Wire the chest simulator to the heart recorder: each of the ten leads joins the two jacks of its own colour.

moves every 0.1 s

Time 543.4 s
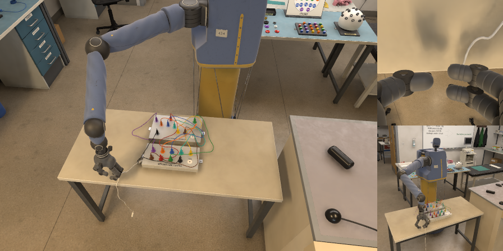C551 R396802410498599488598500479017t500480658i515519660m485519660e389677522

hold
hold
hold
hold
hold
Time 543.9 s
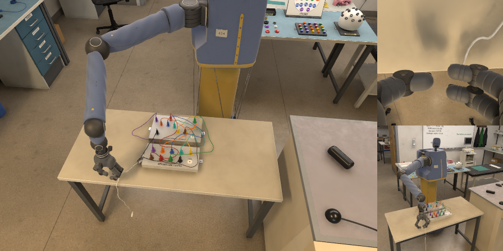C551 R396802410498599488598500479017t500480658i515519660m485519660e389677522

R515502504504502499500
R529507507508504498500
R531512506508504498500
R523513505507503499500
R512508504
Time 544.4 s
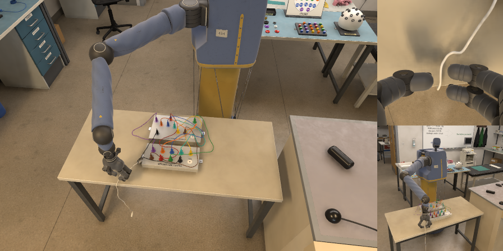C551 R407807412500600500596500473017t500480658i515519660m485519660e394680515

hold
hold
hold
hold
hold
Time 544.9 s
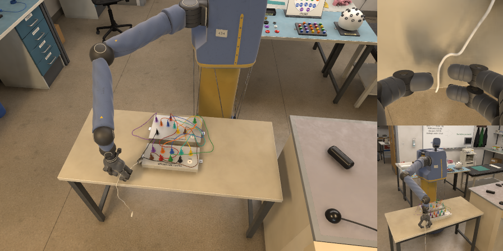C551 R407808413500600500596500473017t500480658i515519660m485519660e395681514

R502504501
R501509501
R501510501e506506493
R501506501
R501502500
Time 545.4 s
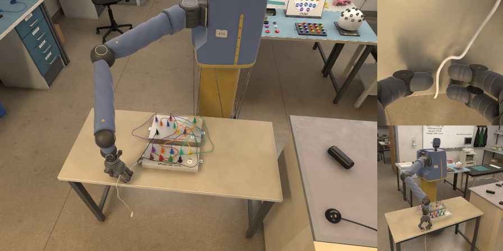C551 R407812413500600500596500474017t500480658i515519660m485519660e396682513

hold
R501499502
hold
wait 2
Rt500504500i500495500m500495500
hold
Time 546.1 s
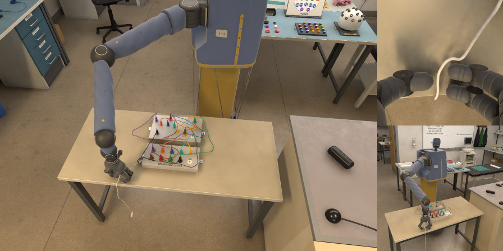C551 R407812413500600500596500473017t500480658i515518660m485519660e396682513

Rt500504500m500495500
Rt500501499i500498499m500499499
Rt500506496i500494497m500495497
Rt500500499i500499499m500499499
Rt500504498i500496498m500495499
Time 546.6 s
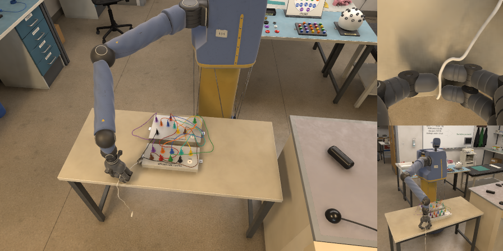C551 R407812413500600500596500473003t500487656i515511658m485512658e396682513

Rt500498502i500501502m500501502
Rt500502500i500498500m500499500
Rt500504499i500497499m500498499
Rt500503499i500497499m500498499
Rt500501500i500499500m500499500
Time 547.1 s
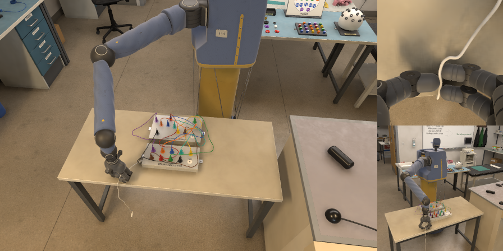C551 R407812413500600500596500473000t500489656i515509658m485511658e396682513

Rt500500501
Rt500499501i500500501m500500501
hold
R499498501500501500500
R495498501500503500500t500500501
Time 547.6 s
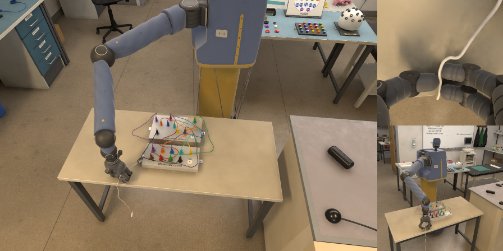C551 R407812413500600500596500473001t500487657i515510660m485511660e396682513

R489499503500505500500
R483500504500507500500
R479499505500509500500
R478499505500510500500
R477499505500510500500
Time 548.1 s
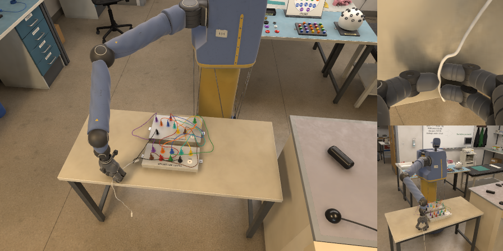C551 R399813414500600500592500462001t500487658i515510660m485511660e395684515

R477499506500510500500
R477498506500511500500
R477498507499511501500
R477498506499510501500
R478498506500510500500e502502498
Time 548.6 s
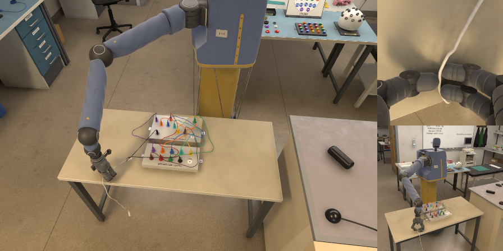C551 R387813417500600500583500445001t500487658i515510660m485511660e392685519

R481498505500509500500
R485498504500507500500
R491499503500504500500
hold
hold
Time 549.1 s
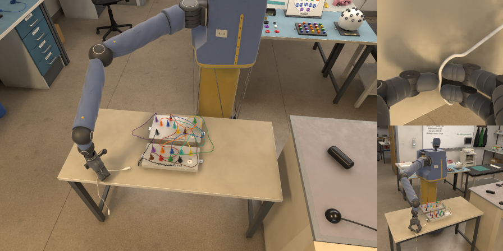C551 R379814419500600500576500435001t500487658i515510660m485511659e391685519

R501497501
hold
hold
hold
hold
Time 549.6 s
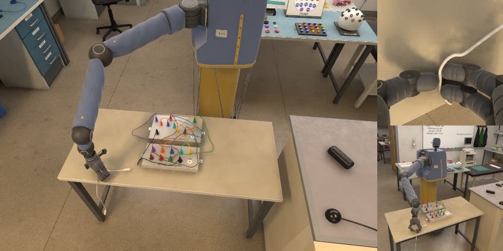C551 R379813419500600500576500435001t500487658i515510660m485511660e391685519

hold
Rt500502499i500498499m500498500
Rt500510494i500492496m500492496
Rt500517488i500485491m500486492
Rt500521485i500482489m500482489
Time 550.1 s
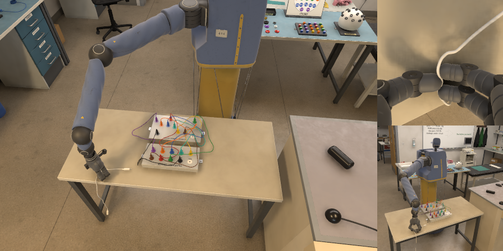C551 R379813418500600500576500435000t500492656i515506658m485507657e391685519

Ri500484490
Rt500517488m500484492
Rt500517488i500487492
hold
hold
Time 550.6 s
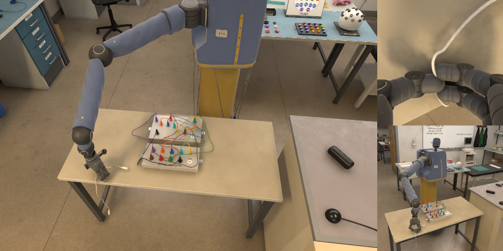C551 R379813418500600500576500435000t500494655i515502657m485506657e391685519

Rt500518487i500486491m500483491
hold
hold
hold
hold
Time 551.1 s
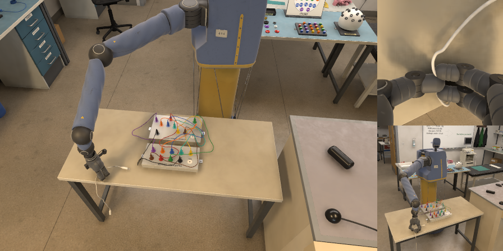C551 R379813418500600500576500435000t500494656i515502657m485506657e391685519

hold
hold
hold
hold
hold
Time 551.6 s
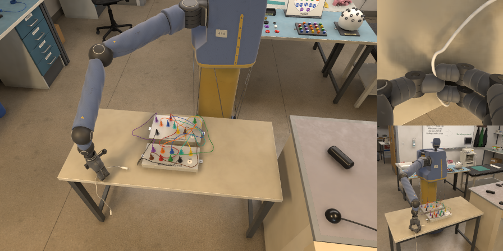C551 R379813418500600500576500435000t500494656i515502657m485506657e391685519

hold
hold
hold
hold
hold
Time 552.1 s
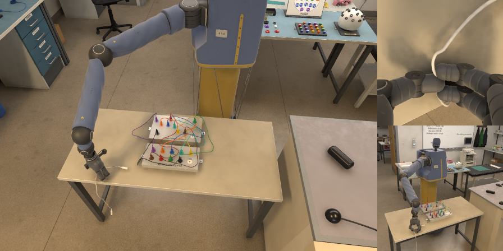C551 R379813418500600500576500435000t500494656i515502657m485506657e391685519

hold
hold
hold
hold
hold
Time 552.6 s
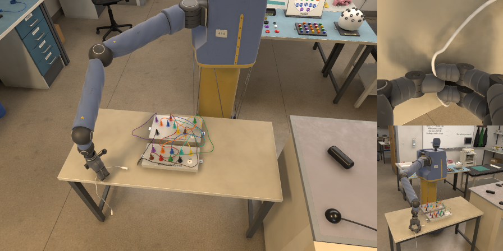C551 R379813418500600500576500435000t500494656i515502657m485506657e391685519

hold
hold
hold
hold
R500496508
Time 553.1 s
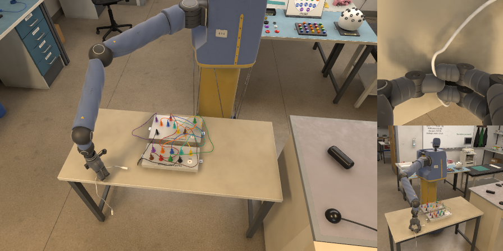C551 R379813418500600500576500435000t500494656i515502657m485506657e391685519

R499495517
R497493526
R497491532
R496490537
R496490539499500500500
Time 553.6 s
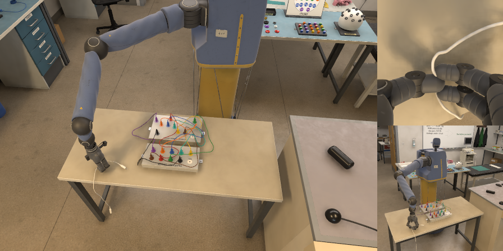C551 R377810432500600500576500435000t500494656i515502657m485506657e382682533

R496489540498501500500
R496487540497501499500
R497485539496502499500e481491545
R497484539496502500500
R498483539495502499500
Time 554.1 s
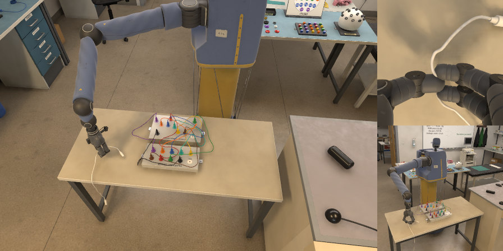C551 R374804452499600493574496433000t500494656i515502657m485506657e371678559

R498482539494502499500
R498482539493503499500
R499481538492503499500
R499479537491503499500
R499477536490503499500
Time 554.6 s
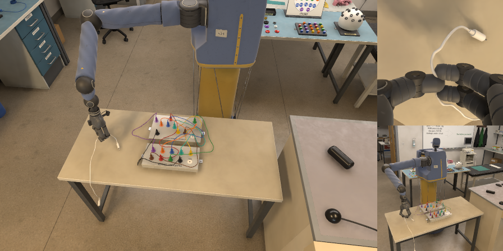C551 R373795472499598480571486431000t500494656i515502657m485506657e364674591

R499474534490504499500
R500470530490504498500e503495561
R500466524489503498500e506498558
R501463519489503498500e507499554
R501461513489503498500e507499548
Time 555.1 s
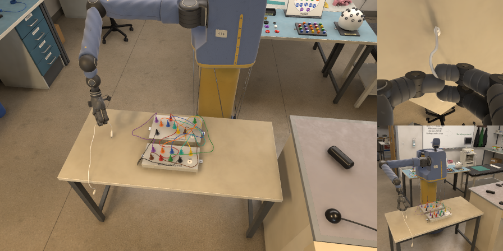C551 R372781485499593463567473430000t500494656i515502657m485506657e365672623

R502460509489503498500e510501543
R502459505489504498500e509504540
R502458504488504498500
R501459504488503498500
R502459505489503497500
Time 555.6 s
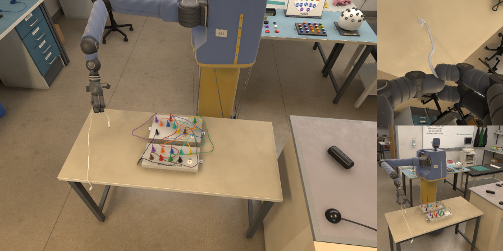C551 R373758488499583444560455434000t500494656i515502657m485506657e370673644

R502459504489503497500e511506530
R502459503489503498500e511510527
R502459503490502498500e511511527
R502458503490502498500
R502459503491502498500
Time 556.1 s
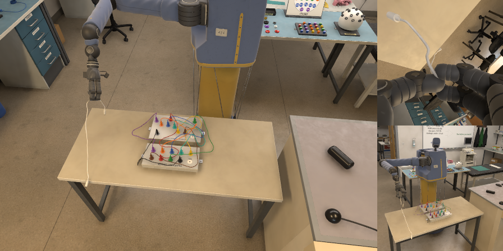C551 R373738489499572431555443440000t500494656i515502657m485506657e376676659

R502460503492502498500e508507517
R502458503492501498500e508510516
R503459503493501498500e506508511
R502458502494501498500e505504510
R502459502495501498500e503504505
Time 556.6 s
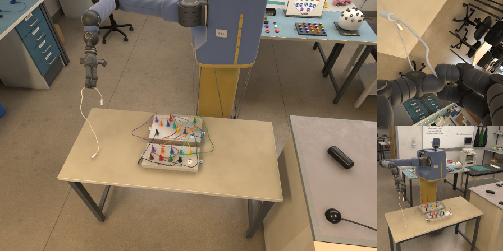C551 R374715490499561421551432447000t500494656i515502657m485506657e379679665

R502458502496501499500e502502504
R503460502497500499500
R503460501498500500500
R502463501e497496495
R503469501e496499492
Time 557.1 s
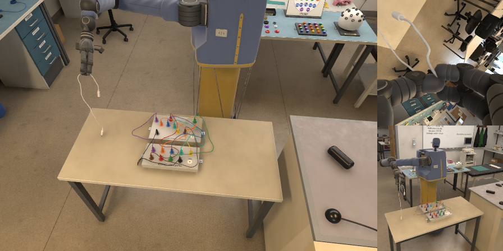C551 R374694491499557418550429450000t500494656i515502657m485506657e379678665

R502477501
R501486500
hold
hold
hold
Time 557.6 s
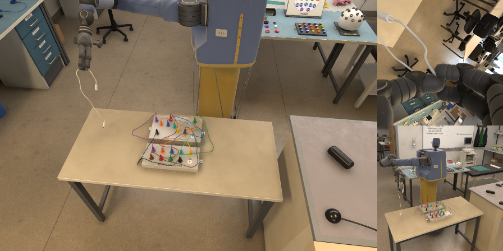C551 R374689492499558418550429450000t500494656i515502657m485506657e378678663

hold
hold
R502499500
hold
hold
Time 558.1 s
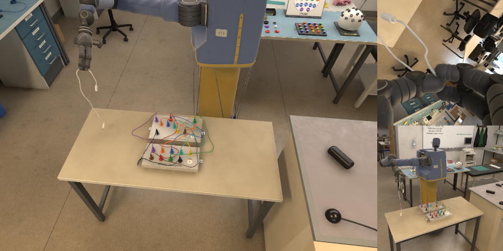C551 R374689491499557418550429450000t500494656i515502657m485506657e378678663

hold
hold
hold
hold
hold
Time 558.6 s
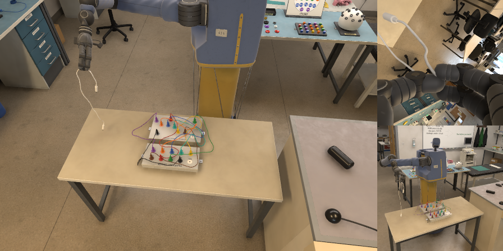C551 R374689491499557418550429450000t500494656i515502657m485506657e378678663

hold
hold
hold
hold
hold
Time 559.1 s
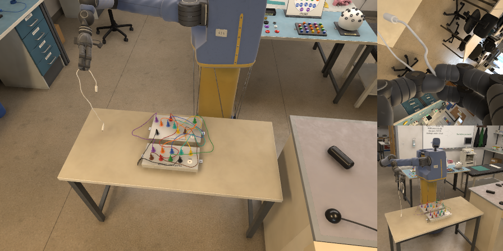C551 R374689491499557418550429450000t500494656i515502657m485506657e378678663

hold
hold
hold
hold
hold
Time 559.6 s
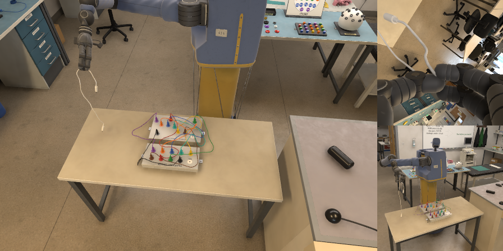C551 R374689491499557418550429450000t500494656i515502657m485506657e378678663

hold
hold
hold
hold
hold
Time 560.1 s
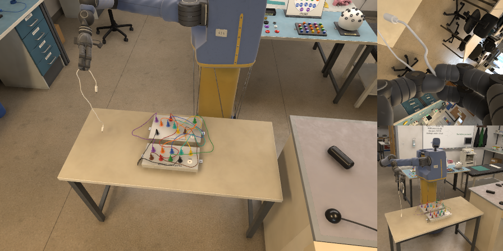C551 R374689491499557418550429450000t500494656i515502657m485506657e378678663

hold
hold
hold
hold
R504490493499499497500
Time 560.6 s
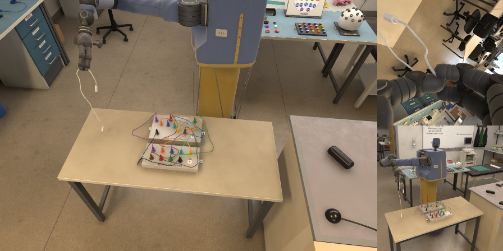C551 R374689491499557418550429450000t500494656i515502657m485506657e378678663

R507481484498497494500
R510473474498495492500
R511467468497494490500
R513463463496494488500e485499461
R514460462495494488500e486500460
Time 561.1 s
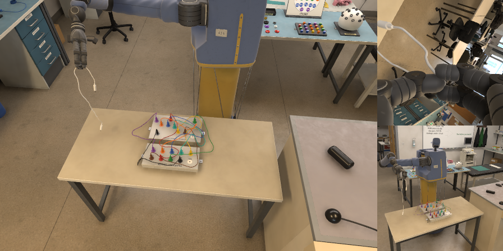C551 R379675478515553416541420457000t500494656i515502657m485506657e372676648

R514459462495494488500
R514460463495494488500t500518487
R517461464495493487500
R522464465495494488500
R530469468495495492500i500485490
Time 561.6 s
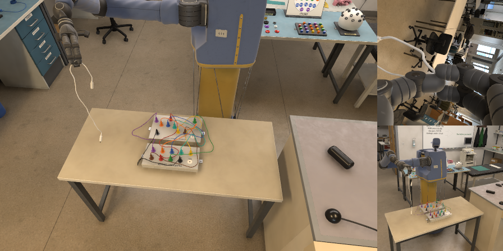C551 R388655458535541416526409467000t500495656i515502658m485506658e366673626

R539474472496496495500
R548482478497498499500
R554488483497499501500
R556494487498499502500m500482490
R556496489498499503500
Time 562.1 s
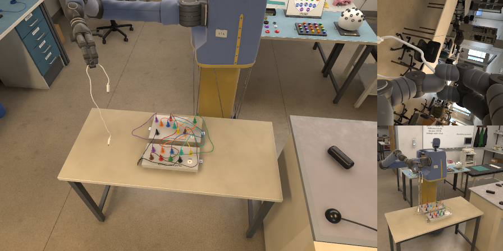C551 R410647446540536416525407472000t500494656i515502658m485506658e364670612

R556497488498499503500
R556497488499498503500t500519486
R556497488499498502500
R556497488498499502500
R556496489498499503500
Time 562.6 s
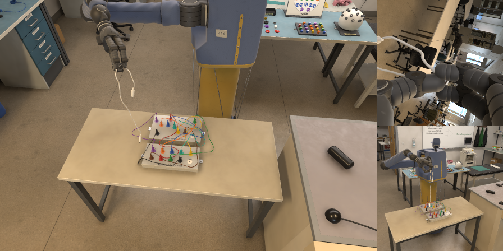C551 R438646439540536416530408475000t500495656i515502658m485505658e364666596

R557496489499498503500e504490466
R557497489499498502500
R561496489498498503500
R561498489499499503500
R556498490500499502500
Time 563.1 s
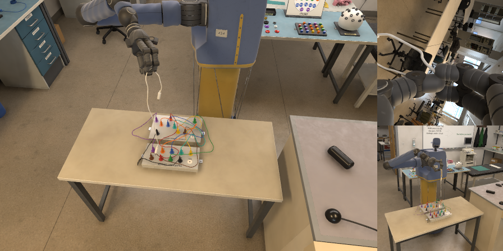C551 R471646432540536416536409478000t500495656i515502658m485505658e367660573

R557498493502497502500
R557499495504496501500e515484455
R557499496505495501500e518482455
R558499496506495501500e519483455
R557500497506495501500e522483456
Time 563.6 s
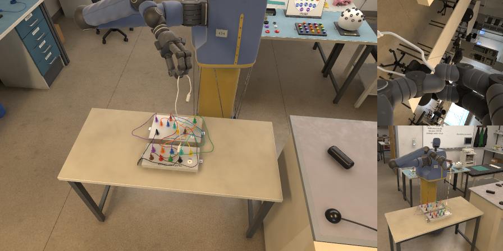C551 R497646429544542421539412475000t500495656i515502658m485505658e377650546

R557499497505495501500e524484457
R558499498505495500500e526486457
R557501497505496500500e529485458
R557501497505495500500e531485460
R557500497505495500500e531487462
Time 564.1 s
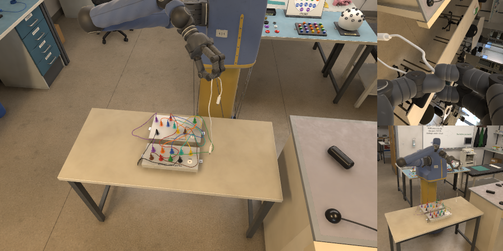C551 R530647427551551430543415469000t500495656i515502658m485505658e393640522

R556499497505495500500e532489463
R556501498505495500500e534490464
R556505497504495500500e534493466
R554512497504495500500e532498469
R545526497504496503500
